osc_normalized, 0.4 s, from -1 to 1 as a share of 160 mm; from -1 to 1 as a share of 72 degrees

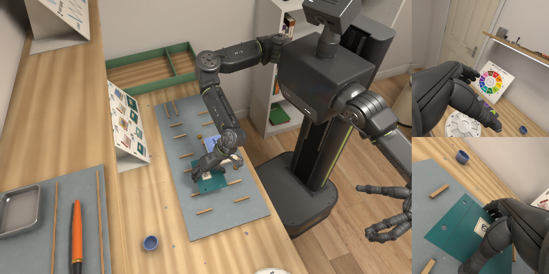R 537 21 58, 3 0 -100, 97 -22 3, 81, tips 12 -19 99, 18 96 100, 3 96 102, -10 95 99, -23 86 87. L 397 454 410, 72 -56 -41, -64 -76 -8, 81, tips 13 10 103, 18 -89 104, 3 -90 105, -11 -90 102, -24 -88 86. Base. Camera 762 528 946, -27 -59 -76, -87 49 -7

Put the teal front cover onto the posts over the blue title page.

[-0.317, -0.330, -0.017, -0.006, -0.002, 0.015, -1.00, 0.011, 0.005, 0.003, 0.000, 0.000, 0.000, 0.000, 0.000, 0.000, 0.000, 0.000, 0.000, 0.000, 0.000, 0.000, 0.000, 0.000, 0.000, 0.000, 0.000, 0.000, -1.00, 0.000, 0.000, 0.000, 0.000, 0.000, 0.000, 0.000, 0.000, 0.000, 0.000, 0.000, 0.000, 0.000, 0.000, 0.000, 0.000, 0.000, 0.000]
